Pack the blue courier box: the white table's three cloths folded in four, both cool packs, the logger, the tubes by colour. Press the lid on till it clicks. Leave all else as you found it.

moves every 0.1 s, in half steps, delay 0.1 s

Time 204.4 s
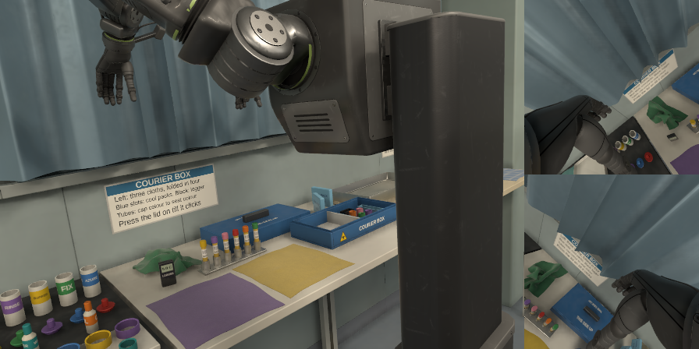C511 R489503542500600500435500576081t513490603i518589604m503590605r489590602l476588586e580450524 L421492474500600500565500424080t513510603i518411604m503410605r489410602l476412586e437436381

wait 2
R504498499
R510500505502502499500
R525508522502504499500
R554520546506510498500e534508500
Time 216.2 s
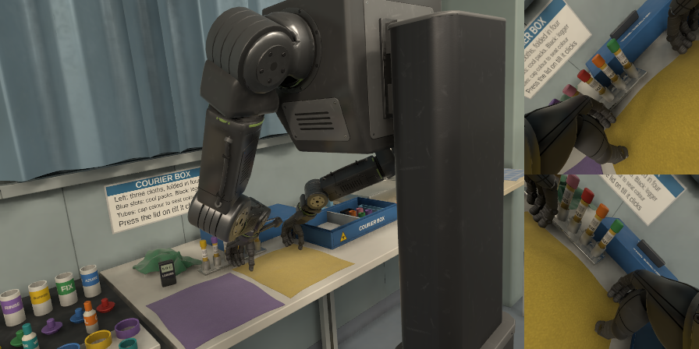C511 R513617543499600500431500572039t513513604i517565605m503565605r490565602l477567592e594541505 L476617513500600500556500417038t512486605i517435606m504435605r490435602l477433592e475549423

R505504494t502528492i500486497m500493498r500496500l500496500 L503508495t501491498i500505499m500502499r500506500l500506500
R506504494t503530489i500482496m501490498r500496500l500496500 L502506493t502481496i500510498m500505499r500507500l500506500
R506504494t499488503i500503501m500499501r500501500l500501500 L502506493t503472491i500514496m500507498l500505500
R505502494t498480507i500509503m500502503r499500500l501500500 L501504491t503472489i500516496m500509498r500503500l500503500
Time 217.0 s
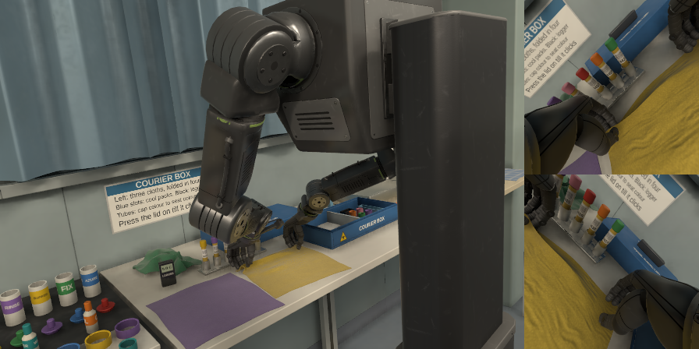C511 R514617542499600500431499572022t512523604i517557605m504558605r490559602l477560592e595541504 L476617512500600500556500417000t515460598i518448603m504447603r490446602l477445592e475550422

R506506494t501505499i500498499m500498499r500493500l500493500 L502506493t499506503i500502500m500500501r500501500l500501500
R506506494t501513497i500493498m500496499 L502506493t499509504i500499501m500499501r500499500l500499500
R506504494t502520493i500489497m500495498r500495500l500495500 L503504491t499512504i500496502r500497500l500497500
R506504494t503525489i499486495m500493497 Lt499508503i500498502m500500502r500499500l500499500
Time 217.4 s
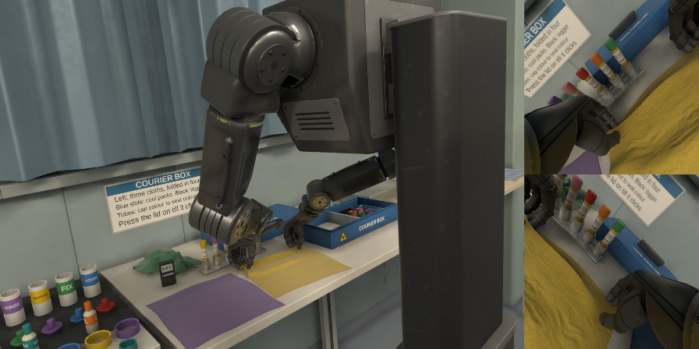C511 R514617542499600500431500572011t513531603i518553604m504555604r490552602l477554592e596541504 L477617512500600501556501417006t513468603i518450604m504448604r490448602l476446592e475550421

R505502494t503523487i499486494m500493497r500498500l500498500 L503506491t500500501i500498501m500499501r500504500l500504500
R505502494i500487495m500494498 L501506491t501490497i500503499m500502499
R505502494t503515491i500486494m500496499r500498500l500498500 L501506491t502482493i500508497m500504498r500504500l501504500
R499498498t499483507i500502502m500502503r500501500l500501500 L500498500500500500500t502483493i500509497m500505499
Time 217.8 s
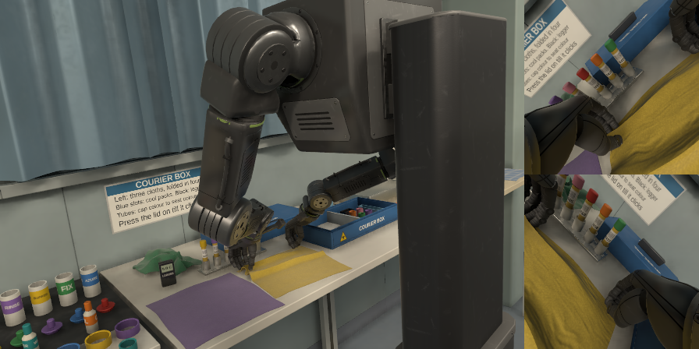C511 R515617541500600500431500572000t513545597i518548603m504548602r490550602l477552592e597541504 L477617511500600501556501417003t513465602i518450604m504448604r490451602l476449592e475550420

Rt500495504i499500501r500498500l500498500 Lt501489495
Rt502510496i499492497m500498500 Lt501489495r500501500
Rt505527484i499486494m500493497r500497500l500497500 L498498501t501488495i499507498l500501500
Ri499486494 Lm500503499r500501500
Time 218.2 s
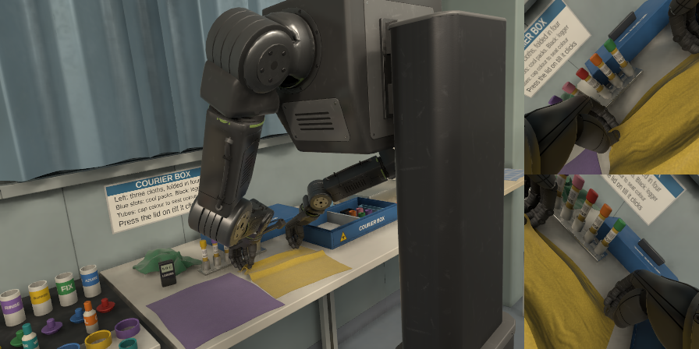C511 R515617541500600500431500572000t513542600i518547603m504548603r490548602l477550592e597541504 L477617511500600501556500417000t514463602i518451604m504451604r490452602l477450592e475550421

R499500498t500484505i499504502m500504502r500503500l500503500 Lt501491496i499506498m500502499r500501500l500501500
Ri499506502r500504500 Lt500495499i500504499m500501500r500502500l500501500
Rt500485505i499505502m500503502r500502500l500502500 Lt500499500i500502500l500501500
R499496498502500501500i499505502 Lt500501500m500500501l500501500
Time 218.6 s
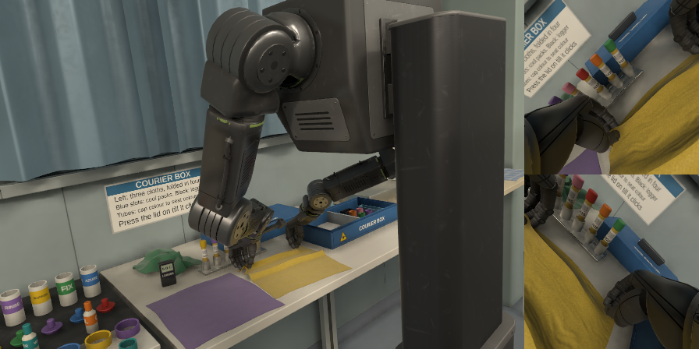C511 R515617541500600500431500572004t512532603i518548604m503549604r489550602l476552592e597541504 L477617511500600501556501417000t513463602i518450605m504450605r490454602l477452592e475550421

R501492498t500495501i499507502m500503501r500502500l500502500 Lt500502501i500502500l500501500
R501490496503500503500 Li500501500
R503490495503500503500i500506500m500503500r500503500l500503500 Lt499502501l500501500
R502490493505500503500t501497500m500503500r500504500l500504500 Lr500501500
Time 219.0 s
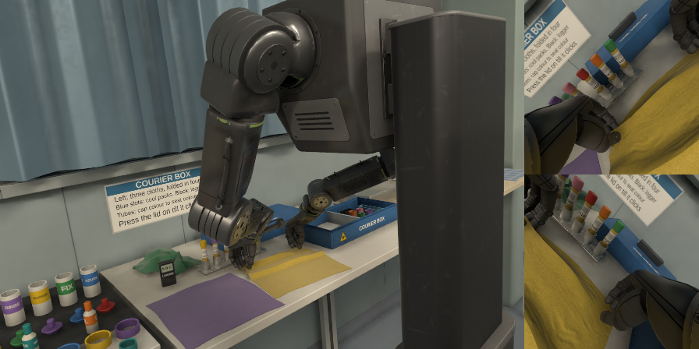C511 R515616541499600501431499572014t512527605i517555606m503552605r489552602l476554592e598541504 L477617511500600500556500417001t513465604i518451605m504451605r490454602l477453592e475550421

R504492493i501500499m500502500r500502500l501502500 Ll500501500
R504494493503500503500t500495500i501502499m500505500r500505500l501505500
R505496494503500503500t500497500i501500500m500503500r500503500l500503500
R505498494t500494500i500505500m500506500r500506500l500507500 Lt500501500i500499500
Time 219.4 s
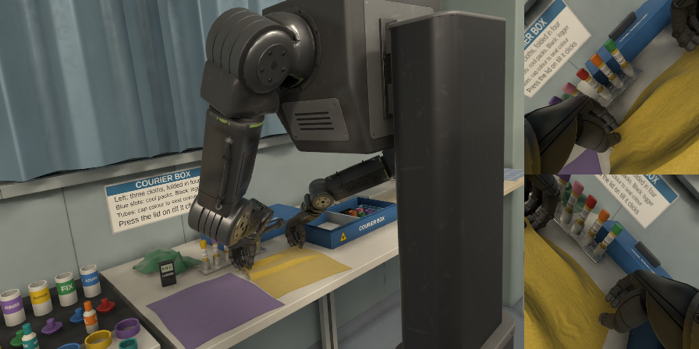C511 R516615540498600503431496572021t513523605i518557605m503556605r489557602l477558592e599541503 L477617511500600501556501417002t513466604i518451605m504451605r490455602l477454592e475550421

R505498494502500501500t500497500i500502500m500502500r500502500l500503500
R506498492502500501500t500493500i500507500m500507500r500507500l500506500
R506498492502500501500t500498500i500502500m500502500r500502500l500501500
R508498491502500501500t500494500i500506500m500506500r500506500l500506500
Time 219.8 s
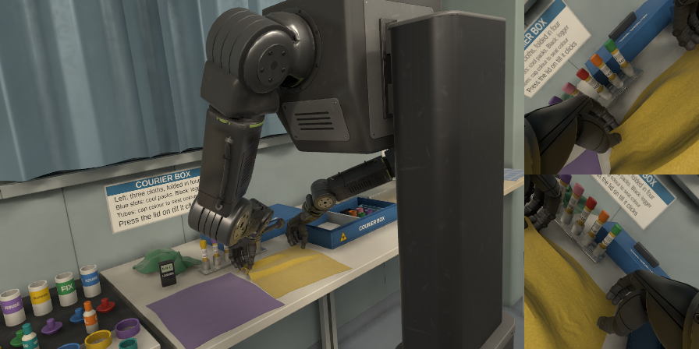C511 R516615540496600504431495572032t512517605i518562605m503562605r489563602l477564592e600541502 L477617511500600501556501417003t513467604i518451605m504451605r490455602l477454592e475550421

R508498491t500498500i500502500m500502500r500502500l500502500
R508498491502500501500t500494500i500506500m500506500r500506500l500506500
R507498489t500498500i500502500m500502500r500502500l500502500
R507498489t500496500i500504500m500504500r500504500l500504500
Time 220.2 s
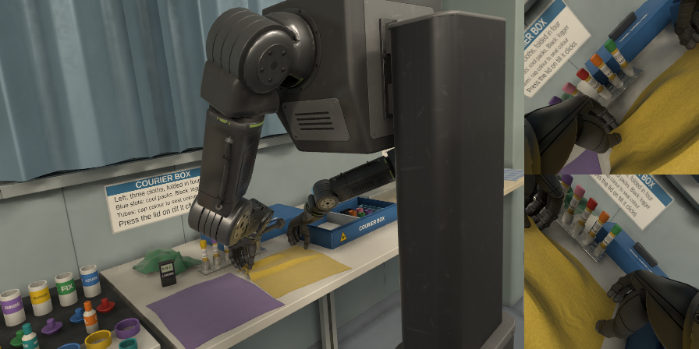C511 R517615539496600505431493572042t512512605i518567605m503567605r489567602l477569592e602541501 L477617511500600501556501417003t513467604i518451605m504451605r490455602l477454592e475550421

R507500489t500497500
R506504492
R506508492
hold
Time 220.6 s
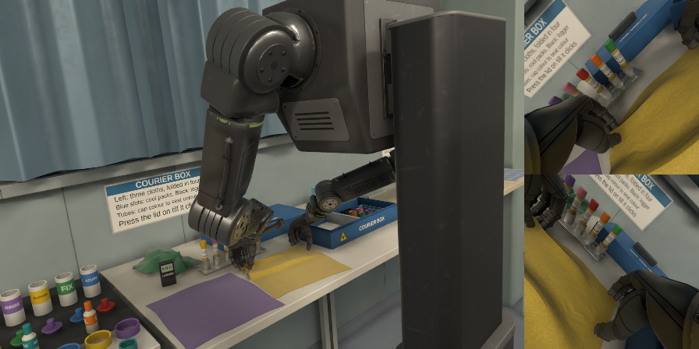C511 R519615538495600505431493572048t512509605i518570605m503570605r489570602l477572592e603541500 L477617511500600501556501417003t513467604i518451605m504451605r490455602l477454592e475550421

hold
hold
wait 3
R497500497
hold
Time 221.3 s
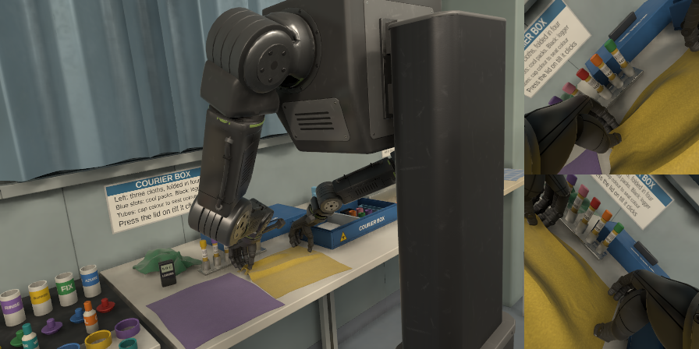C511 R519616537496600505431493572048t512509605i518570605m503570605r489570602l477572592e603542500 L477617511500600501556501417003t513467604i518451605m504451605r490455602l477454592e475550421

hold
hold
Rt501500500
hold
R499502498
R499504498
R499506498
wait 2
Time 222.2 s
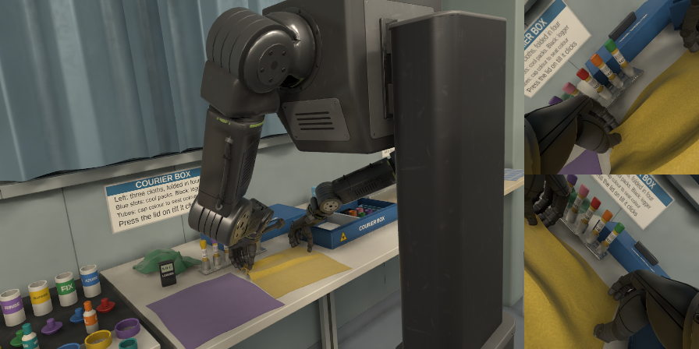C511 R519616537496600505431493572048t512509604i518570605m503570605r489570602l477572592e602542500 L477617511500600501556501417003t513467604i518451605m504451605r490455602l477454592e475550421

hold
Rt502500500
hold
hold
hold
Rt502501500
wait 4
R499504498500500500500t503501501
R499504498498500499500
R499504498497500497500
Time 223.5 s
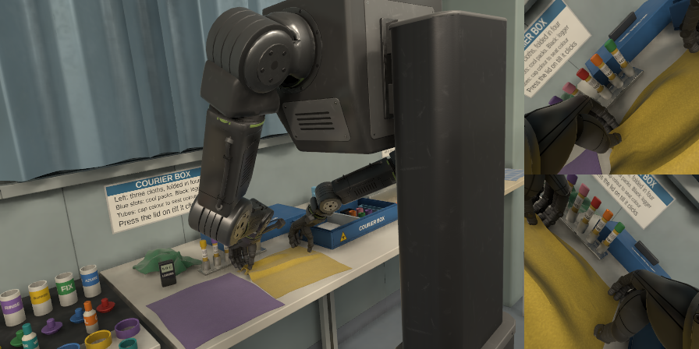C511 R519616537496600504431494572048t512509604i518570605m503570605r489570602l477572592e602542500 L477617511500600501556501417003t513467604i518450605m504451605r490455602l477454592e475550421

R499506498497500497500
R499504498497500497500
hold
R499504498
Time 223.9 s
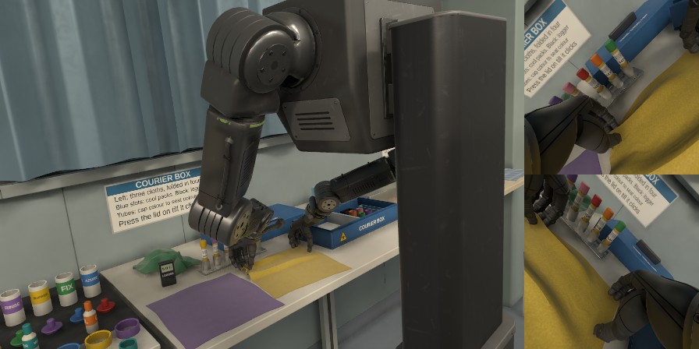C511 R519616537498600502431497572048t512509605i518570605m503570605r489570602l477572592e601541501 L477617511500600501556501417003t513467604i518450605m504451605r490455602l477454592e475550421

R499506498500500500500
hold
hold
R499504496
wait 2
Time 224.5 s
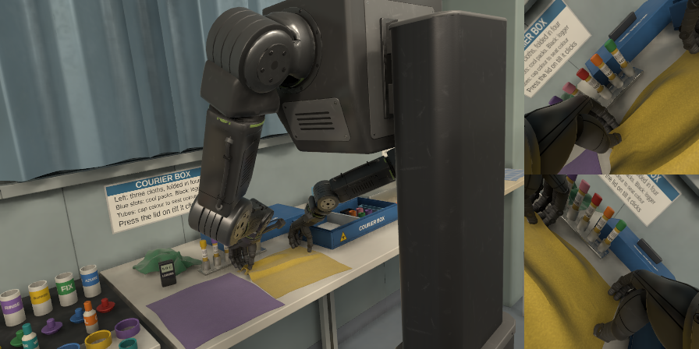C511 R518616537499600501431498572048t512509605i518570605m503570605r489570602l477572592e601541502 L477617511500600501556501417003t513467604i518450605m504451605r490455602l477454592e475550421

R499506496
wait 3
R499506498500500500500
R499506498498500499500
hold
Rt504501500
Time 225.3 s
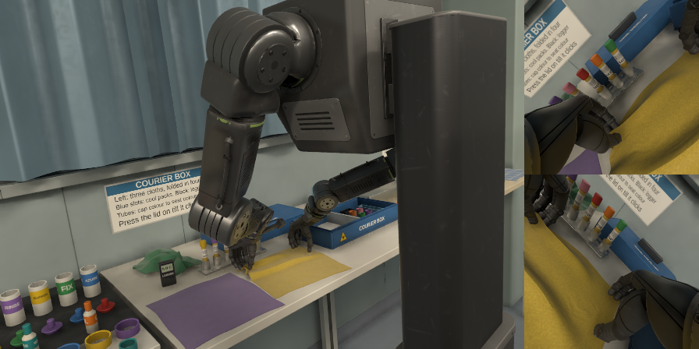C511 R518617537500600500430500572048t512509605i518570605m503569605r489570602l477572592e601541502 L477617511500600501556501417003t513467604i518450605m504451605r490455602l477454592e475550421

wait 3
Rt501500500i499500500
hold
hold
Rt500501500r500497500l500498500
Rt500509500i500496500m500498500r500494500l500494500
Rt500517498i500491499m500496499
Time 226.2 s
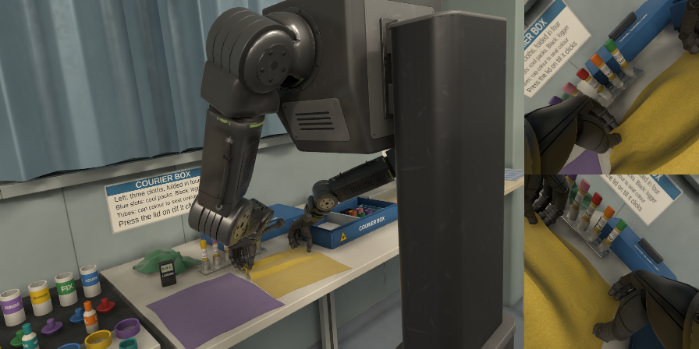C511 R518617537500600500430500572048t514509604i517569605m503569605r489568602l477570592e601541502 L477617511500600501556501417003t513467604i518450605m504451605r490455602l477454592e475550421

R501506498t501522496i500489499m500494499l500496500
Ri500490498m500493499r500496500l500496500
R501506498t500506499i500494500m500494500r500494500l500494500
Rt499498501r500493500l500493500
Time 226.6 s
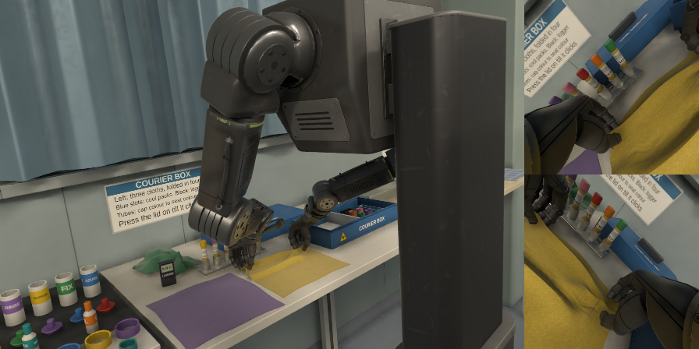C511 R518617537499600500431499572018t514530601i517558604m503562604r489562603l477564592e601541502 L477617511500600501556501417003t513467604i518451605m504451605r490455602l477454592e475550421

Rt499495502i500499501m500498501r500494500
R503508495t499495502m500498501r500496500l500496500
Rr500497500
Rt500497501l500498500
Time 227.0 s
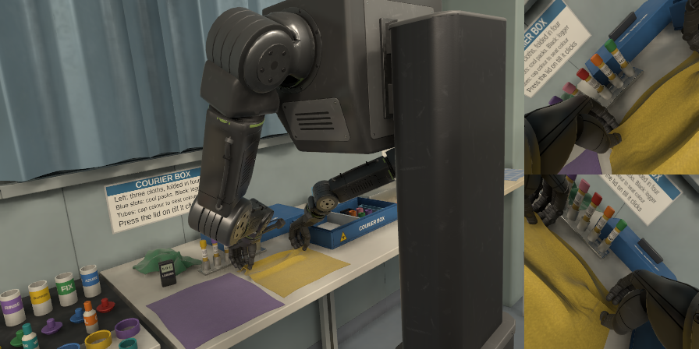C511 R518617537499600501431499572020t513526603i517557605m503559605r489555603l476557592e601541502 L477617511500600501556501417003t513467604i518450605m504451605r490455602l477454592e475550421

R503506495t500495501i501502501m500501501r500502500l500502500
Rt499491501i501505501m500504501r500507500l500507500
Rt499489501i500507500m500506500r500509500l501510500
R501508498t500490501i500507500m500506500r500508500
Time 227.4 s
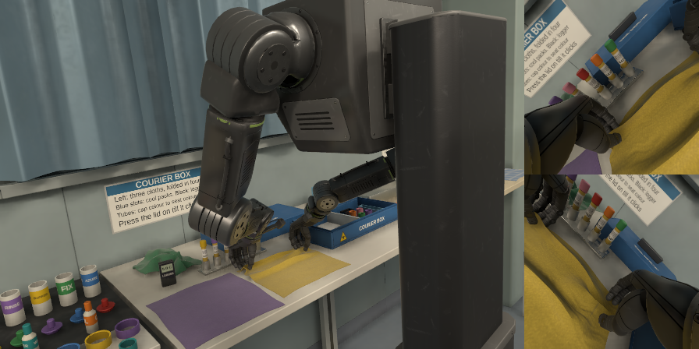C511 R518617537499600500431499572027t513521604i518560605m503561605r489561603l477563592e601541502 L477617511500600501556501417003t513467604i518450605m504451605r490455602l477454592e475550421

Rt500491501i500507501m500505501
R501506498t500491501m500504501
R501506498t500491501
Rt500495500i500501500m500501500r500498500l500498500
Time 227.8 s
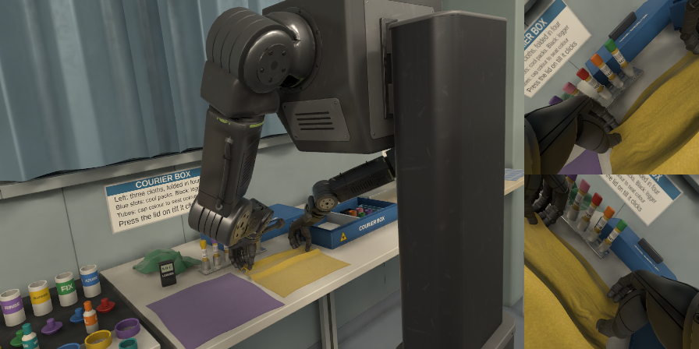C511 R518617537499600500431499572039t512514605i517565606m503565605r489565603l477566592e601541502 L477617511500600501556501417003t513467604i518450605m504451605r490455602l477454592e475550421

Rt500501500i500499500r500497500l500499500
Rt501511499i500495500m500498500r500494500l500495500
Rt502521496i500490498m500495499
Rt503529492i500485497m500493499
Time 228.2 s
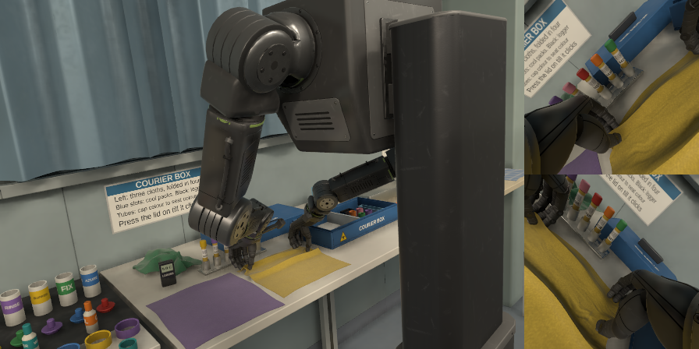C511 R518617537499600500431499572027t513522603i517561605m503563605r489560603l477562592e601541502 L477617511500600501556501417003t513467604i518450605m504451605r490455602l477454592e475550421

Rt501517495i500489498m500494499r500497500l500496500
Rt500505499i500496500r500497500
Rt499495502i500501500m500500501r500499500l500499500
Rt499486504i500505501m500502501r500503500l500503500
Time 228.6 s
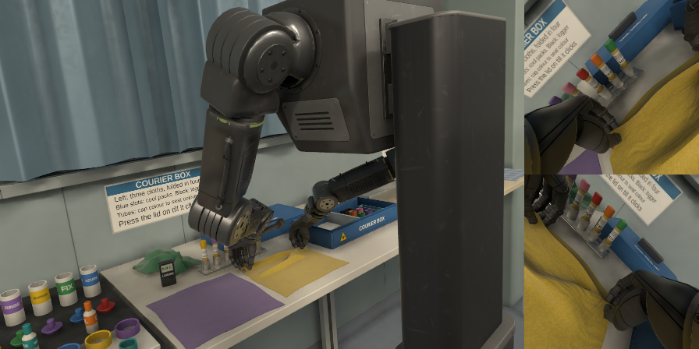C511 R518617537499600500431499572007t514536600i517554604m503558604r489557603l477559592e601541502 L477617511500600501556501417003t513467604i518450605m504451605r490455602l477454592e475550421

R501506498t499482504i500507501m500503501r500505500l500504500
Rt499484503i500508501m500504501
R501506498t499486503i500507502m500504502
Rt499486502i500506501
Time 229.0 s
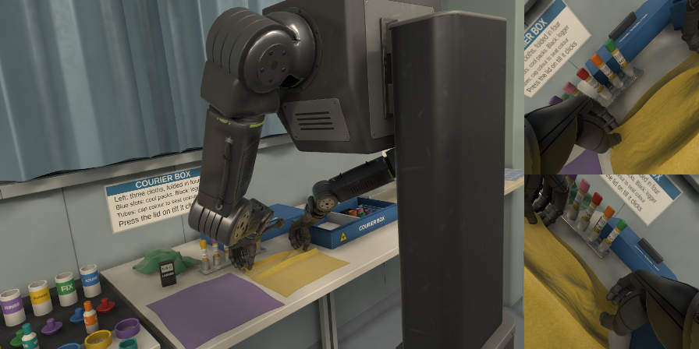C511 R518617537499600500431499572023t513524603i517559605m503559604r489562603l477562592e601541502 L477617511500600501556501417003t513467604i518450605m504451605r490455602l477454592e475550421

Rt500487501i500505501m500504501
Rt500489501i501503501m500502501r500498500l500499500
hold
R503506497t500504500i500498500m500499500r500494500l500496500
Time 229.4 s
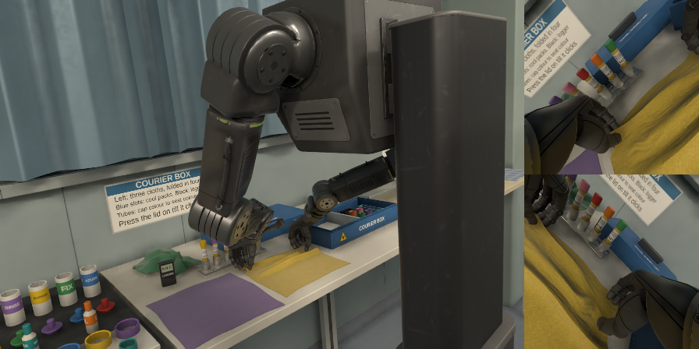C511 R518617537499600500431499572032t513516604i518561606m503560605r489560603l477562592e601541502 L477617511500600501556501417003t513467604i518450605m504451605r490455602l477454592e475550421

Rt501517497i500493498m500496499l500495500
Rt502527493i499488497m500494498
R501506498i500489497m500494498r500498500l500497499
Rt501509497i500494499m500496500r500497500l500497500
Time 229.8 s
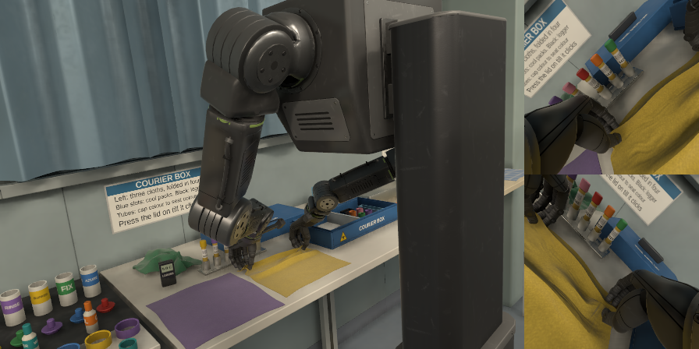C511 R518617537499600500431499572003t514537600i517552603m503554603r489555603l477557592e601541502 L477617511500600501556501417003t513467604i518450605m504451605r490455602l477454592e475550421

Rt500499501i500498500r500496500l500496500
R501504496t499496502i500500501m500499501
R501506496t499495502r500497500l500497500
Rt499495502i500501501m500500501
Rt499495502i500502501
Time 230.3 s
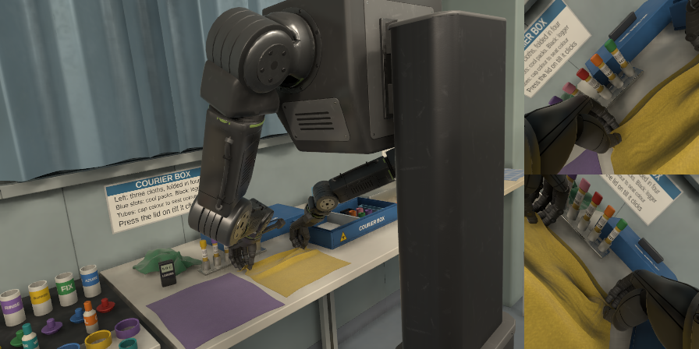C511 R518617537499600500431499572007t513532602i517551604m503552604r489550603l477552592e601541502 L477617511500600501556501417003t513467604i518450605m504451605r490455602l477454592e475550421

Rm500501501l500499500
Rt500494501i500503501m500502501r500501500l500501500
Rt500493502r500503500l500503500
Rt500493502r500504500l500505500
R501506498t500496502i500501501m500500501r500502500l500502500
Rt500501501m500501501r500497500l500497500
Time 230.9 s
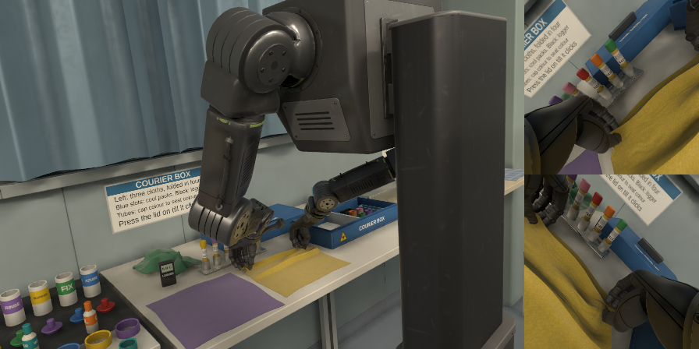C511 R518617537499600500431499572009t513530603i517551604m503552604r489553603l477555592e601541502 L477617511500600501556501417003t513467604i518450605m504451605r490455602l477454592e475550421

Rt501510497i500496499m500498500
Rt502518492i500491497m500495498r500496499l500496500
Rt502517492i500491497
Rm500496499
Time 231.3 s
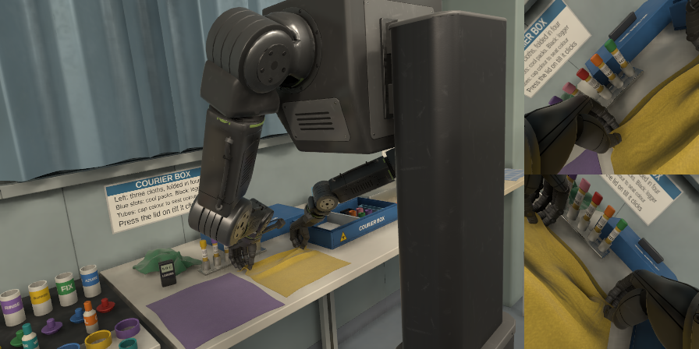C511 R518617537499600500431499572000t514537601i518549604m503551604r489549602l476550592e601541502 L477617511500600501556501417003t513467604i518450605m504451605r490455602l477454592e475550421

Rt502518491i499489497m500495499r500499500
Rt504524485i499485494m501492497l500499500
Rt504526484i499484493m501491497r500498500l500498500
Rt504527484i500483493
hold
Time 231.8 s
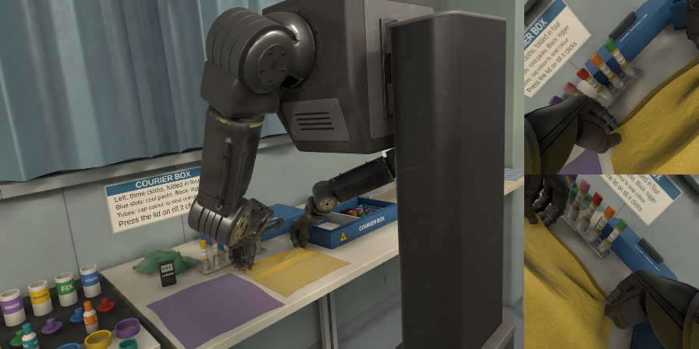C511 R518617537499600500431499572000t512538601i514549604m504549604r489547602l476548592e601541502 L477617511500600501556501417003t513467604i518450605m504451605r490455602l477454592e475550421

Rt506527483m500491497r500499500l501499500
Ri502482492r500498500l501498500
Rt505527483i502481492
Rt505528482m501491496
hold
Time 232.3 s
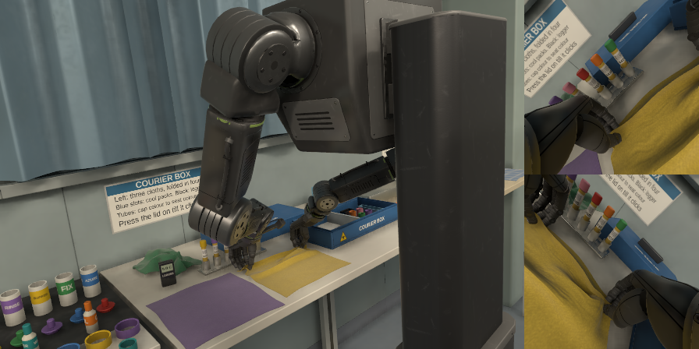C511 R518617537499600500431499572000t513538602i517549604m503549604r489545602l477546592e601541502 L477617511500600501556501417003t513467604i518450605m504451605r490455602l477454592e475550421

Rm501490496
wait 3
R501502498 L501496498t500497500i500502500
R501498498 L503492497t502486495i500508498m500503499
R503490495502502499500 L505484494502500501500t504474487i499514494m500507497
R503480495502502501500r500499500l500499500 L506476492503500503500t505467479i499519491m500510495r500501500l500501500
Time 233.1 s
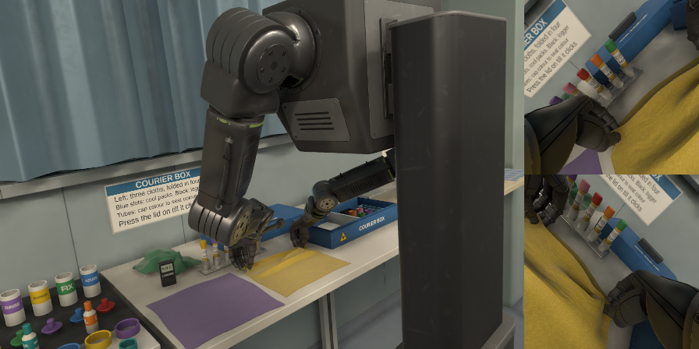C511 R518617537499600500431499572000t513538602i517549604m504548605r489545602l477546592e601541502 L477616511500600501556501417000t513464603i518452605m504452605r490455602l477454592e474551420

R504472493505502503500i500480491 L507470489506500505500
R504466493506500505500 L508468485506500505500
R505466490506500505500 L510468484507500504500m501509496
R505466490506500506500t505529481m500490495 L510468484507500504500i501520491r500501500
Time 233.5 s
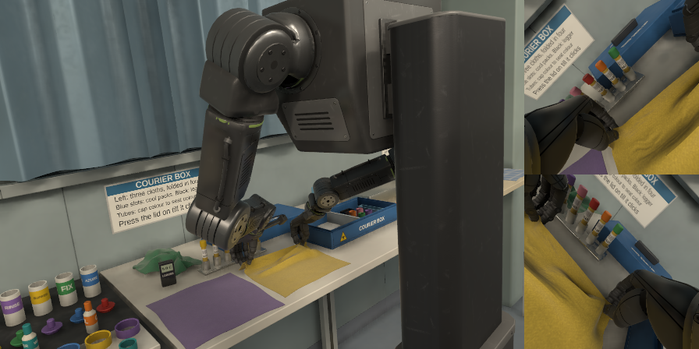C511 R519613537498600502431497572000t513537602i515549605m504548605r489544602l477545592e604540501 L478612510498600503556504417000t511461602i516452605m502452604r490456602l477455592e473552417

R507468489508500506500 L510466484510500505500m502510496
R509468489509500508500 L512466484511500507500
R509470487511500509500 L513468481511500507500l500501500
R510470486511500509500 L513468481513500509500m500510495
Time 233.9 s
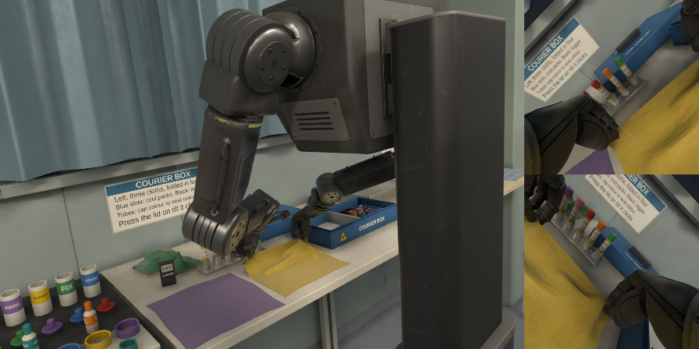C511 R520608535494600506431491572000t513537602i515549605m504548605r489544602l477545592e608539500 L480607508495600508556510417000t512461602i516452605m504453605r490457602l477455592e473553413

R510474486512500511500 L513468479513500509500
R512476486512500511500 L513470479513500509500
R509480487509500510500 L511476482511500507500t506469479i500520490
R507486489508500506500 L509482487508500506500
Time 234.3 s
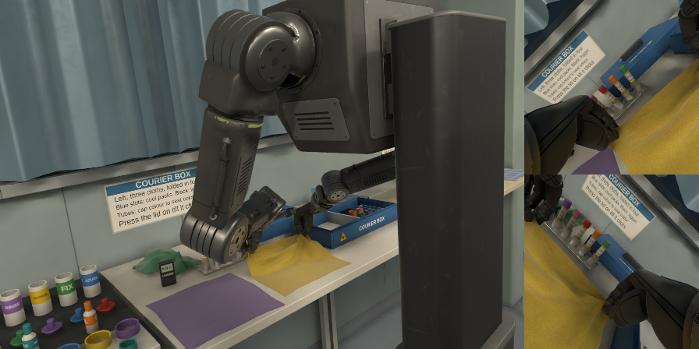C511 R521604534489599512432483571000t513537602i515549605m504548605r489544602l477545592e612538497 L482602506490598515555518418000t512461602i516452605m503453605r490457602l477456592e473554409

R504490493506500505500
hold
Lt506470480
hold
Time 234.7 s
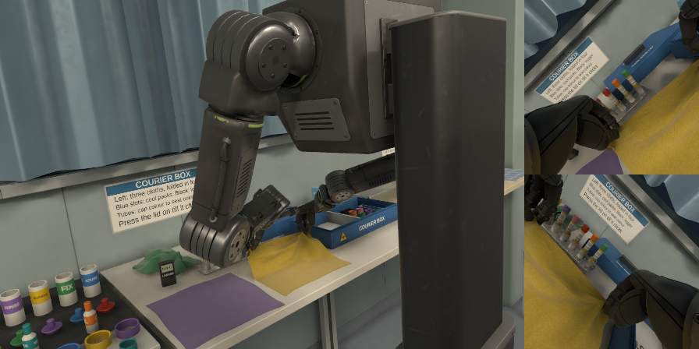C511 R522603533486598515433480571000t513537602i515549605m504548605r489544602l477545592e614538496 L483601505488598517555521419000t512461602i518452605m503453605r490457602l477456592e473555408

hold
R502496493501500502500 L502494493502500501500
R507492488503500503500 L507492488505500503500e493500492
R511488482506500506500 L513486479508502506500
R517484474511502509500 L517484472511502507500
